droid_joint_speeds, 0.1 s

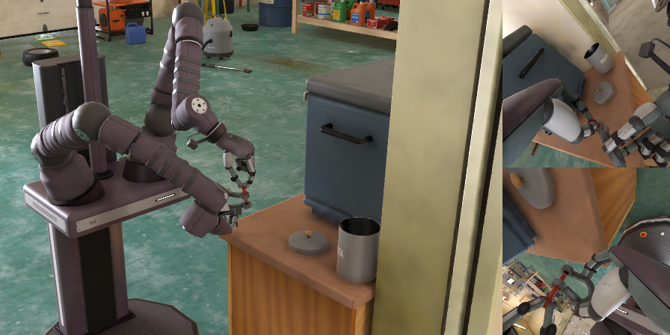R joints -4 57 15 82 33 69 51, 486 129 96, -59 78 20, -1 24 -97, 49, tips 15 10 140, 23 73 140, 6 74 140, -9 36 58, -23 36 52. L joints -40 13 -13 135 -81 56 112, 521 149 160, 4 20 -98, -86 -49 -13, 0, tips 16 -32 140, 16 -50 140, 7 -38 65, -10 -37 58, -23 -35 52. Torso joints 511. Camera 1811 -983 912, -69 62 -38, 67 74 0

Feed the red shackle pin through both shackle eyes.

[0.00, 0.00, 0.00, 0.00, 0.00, 0.00, 0.00, 0.70, 0.000, 0.000, 0.000, 0.000, 0.000, 0.000, 0.000, 0.000, 0.000, 0.000, 0.000, 0.000, 0.000, 0.000, 0.000, 0.02, 0.01, -0.01, 0.02, -0.04, -0.02, 0.03, 1.00, 0.000, 0.000, 0.000, 0.000, 0.000, 0.000, 0.000, 0.000, 0.000, 0.000, 0.000, 0.000, 0.000, 0.000, 0.000, 0.000]
